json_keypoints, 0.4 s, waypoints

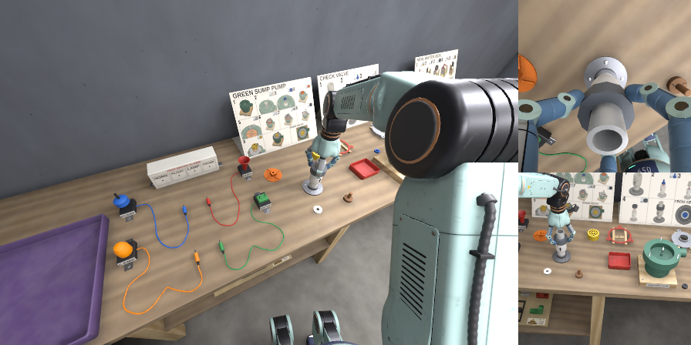R 521 -63 115, 0 0 -100, -83 -56 0, 52, tips 0 -34 146, 34 13 146, -25 21 146. Camera 56 203 618, 68 -7 -73, -10 -100 0
{"arm": {"points": [521.0, -63.7, 235.4, 551.3, -43.2, 115.5, 491.3, -83.7, 115.3], "thumb": [0.0, -33.5, 146.1], "index": [33.8, 13.3, 146.0], "middle": [-25.2, 21.1, 145.6]}}

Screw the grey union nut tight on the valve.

{"arm": {"points": [522.5, -66.7, 236.3, 558.8, -43.6, 116.5, 487.4, -89.7, 116.1], "thumb": [0.0, -40.7, 146.3], "index": [37.2, 18.7, 146.0], "middle": [-34.2, 23.2, 146.0]}}
